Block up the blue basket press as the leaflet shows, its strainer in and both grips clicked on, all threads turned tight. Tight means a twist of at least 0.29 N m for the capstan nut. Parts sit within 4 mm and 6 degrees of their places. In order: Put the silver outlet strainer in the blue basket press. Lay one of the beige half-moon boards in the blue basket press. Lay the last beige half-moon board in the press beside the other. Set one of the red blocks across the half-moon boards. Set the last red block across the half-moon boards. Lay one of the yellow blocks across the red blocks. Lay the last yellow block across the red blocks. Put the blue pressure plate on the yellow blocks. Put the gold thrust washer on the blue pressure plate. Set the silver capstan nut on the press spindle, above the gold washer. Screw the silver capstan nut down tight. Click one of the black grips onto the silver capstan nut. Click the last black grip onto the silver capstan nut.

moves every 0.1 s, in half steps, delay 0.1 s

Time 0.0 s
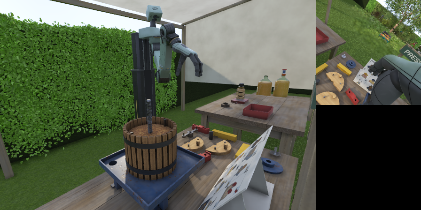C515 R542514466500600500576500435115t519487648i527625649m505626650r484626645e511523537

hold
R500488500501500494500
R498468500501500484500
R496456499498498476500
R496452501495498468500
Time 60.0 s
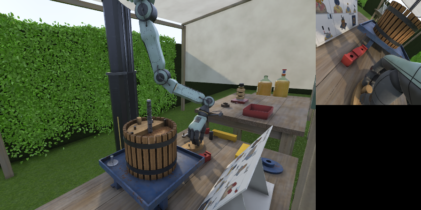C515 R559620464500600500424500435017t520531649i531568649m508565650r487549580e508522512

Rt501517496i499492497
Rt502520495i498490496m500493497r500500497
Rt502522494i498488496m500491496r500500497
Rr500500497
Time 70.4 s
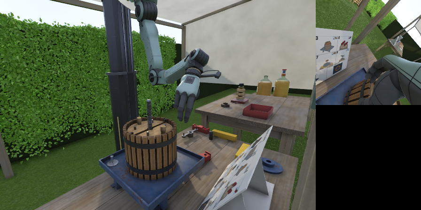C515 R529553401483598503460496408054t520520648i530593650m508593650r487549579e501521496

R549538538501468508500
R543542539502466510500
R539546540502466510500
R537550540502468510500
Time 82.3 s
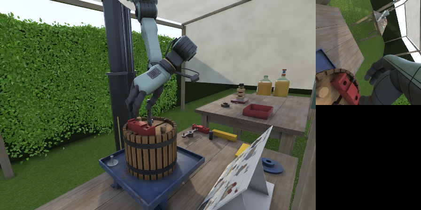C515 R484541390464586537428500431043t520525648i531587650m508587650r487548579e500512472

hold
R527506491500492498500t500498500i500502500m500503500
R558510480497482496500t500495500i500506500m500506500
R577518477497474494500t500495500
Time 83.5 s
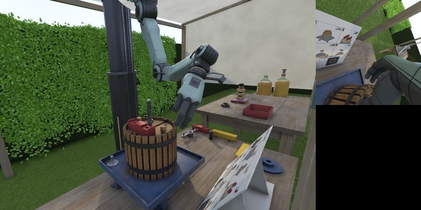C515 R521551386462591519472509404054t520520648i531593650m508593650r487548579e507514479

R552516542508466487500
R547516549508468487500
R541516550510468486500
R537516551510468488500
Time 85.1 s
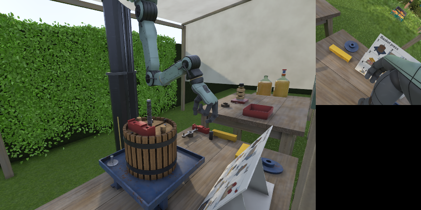C515 R554565431482596521570528434054t520520648i531593650m508593650r487548579e494523505

R524516557514468487500
R526516557514470487500
R526516557512470486500
R526516557512468486500
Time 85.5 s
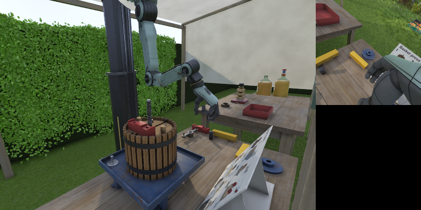C515 R560569445486595527587525458054t520520648i531593650m508593650r487548579e493524508

R526518559512468488500
R528518556511468490500
R530518556511468490500
R530518558512468488500
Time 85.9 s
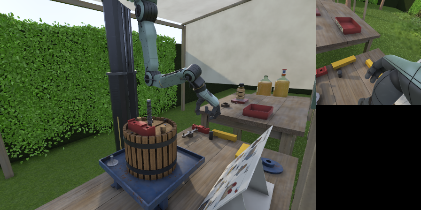C515 R566572458487594531597519483054t520520648i531593650m508593650r487548579e492524510

R530520560512468490500
R531520562511466490500
R531522562511466490500
R533522561511468492500
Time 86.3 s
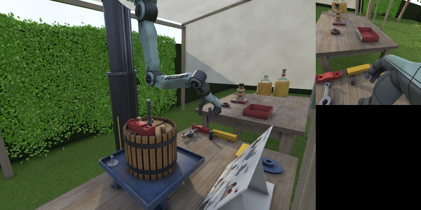C515 R573577472485593535599512510054t520520648i531593650m508593650r487548579e494524509

R537522563511468492500
R538526567509466494500
R540528568509466494500
R542528570510466496500
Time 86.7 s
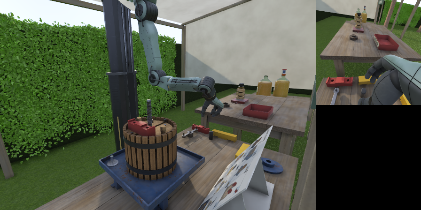C515 R579581485481591537594507533054t520520648i531593650m508593650r487548579e500523507

R544530572510466496500
R548534571510468498500
R550536569510470500500
R542532558508476501500
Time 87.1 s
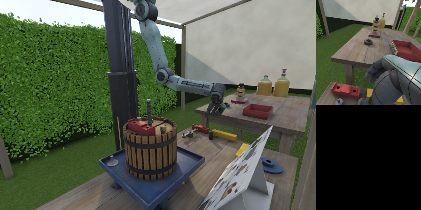C515 R590589503471588537580501559054t520520648i531593650m508593650r487548579e511520503

R531528541504484501500
R516516522502492502500
hold
hold
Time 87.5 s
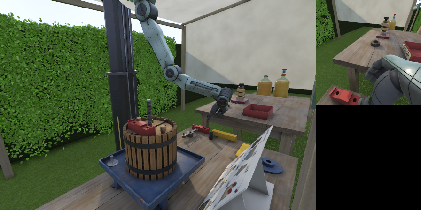C515 R595594510465586537573500568054t520520648i531593650m508593650r487548579e524515500

hold
hold
R502510500e498510500
R502526500e500526500
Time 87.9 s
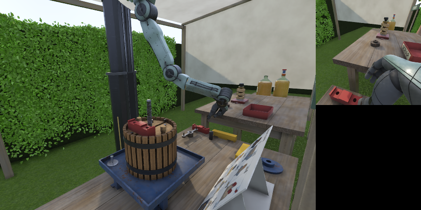C515 R595594510466586537574500568054t520520648i531593650m508593650r487548579e524515500

R500540500e500538500
R500546500e500542500
R500542500e498544500
R500530500e496538503
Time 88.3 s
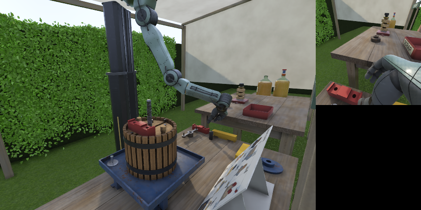C515 R595603510466586537574500568054t520520648i531593650m508593650r487548579e524523500

R500514500e496520503
hold
R500500500
hold
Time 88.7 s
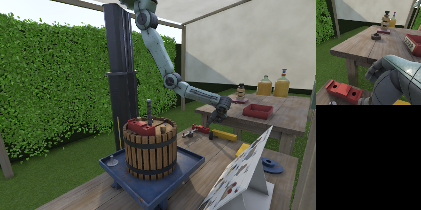C515 R595606510466586537574500568054t520520648i531593650m508593650r487548579e524528500

hold
R490516512
R480532524
R473542531
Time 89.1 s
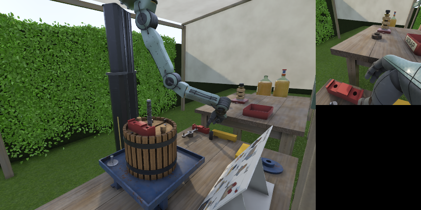C515 R594609512466586537574500568054t520520648i531593650m508593650r487548579e523528501

R475544531
R474544529
R476542526i500499500
R479534522
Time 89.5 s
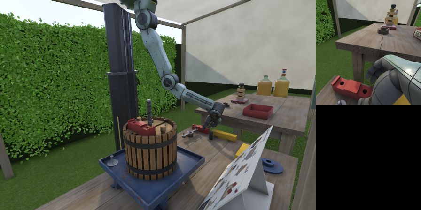C515 R588618519466586537574500568054t520520648i531593650m508593650r487548579e520530504

R484524515
hold
R498504500
Rt500501500
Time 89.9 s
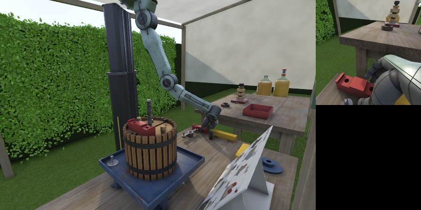C515 R586622521466586537574500568054t520519648i531592650m508593650r487548579e519530505

Rt500502500i500499500m500498499
Rt500505500i500496500m500495499
Ri500496500m500495500
Rt500504500i500496500m500496500
Rt500504500i500496500m500496500
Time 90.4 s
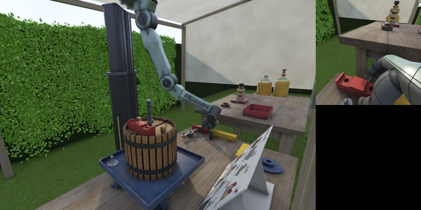C515 R586623521466586537574500568046t520523648i531589650m508588649r487548579e519530505

Ri500496500m500495500
Rt500503500i500496500
Rt500504500i500496500m500496500
Ri500496500m500496500
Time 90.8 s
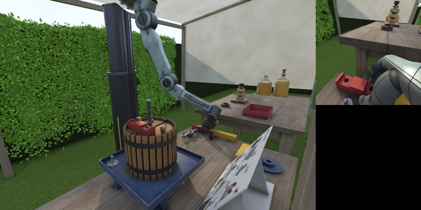C515 R586623521466586537574500568039t520527648i531585650m508584650r487548579e519530505

Rt500504500i500496500m500496500
Rt500504500i500496500m500496500
Rt499500500i500501500m501500500
Rt500508498i499498499m500497498r500500499
Rt501516496i499494498m500494497r500500497
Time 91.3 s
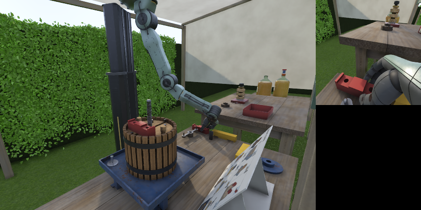C515 R586622521466586537574500568031t520529649i531580650m508580650r487548579e519530505

Rt502520495i499491498m499491497r500500496
Ri499491498
Ri499490498m499490497r500500497
Rr500500497
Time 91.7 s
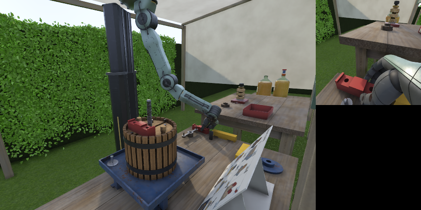C515 R586623521466586537574500568029t520532648i530580650m508580649r487548576e519530505

Rt502519495r500500497
R500496500r500501497
R500474498500508500500r500501497
R497452494500514500500
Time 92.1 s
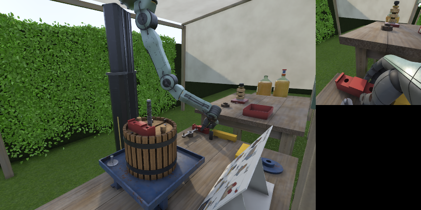C515 R586622521466586537574500568029t520532648i530579650m508579649r487549572e518530505

R494438487500520500500r500501497
R492430479500524500500
R493428473500526502500
R494424463501530504500r500502499
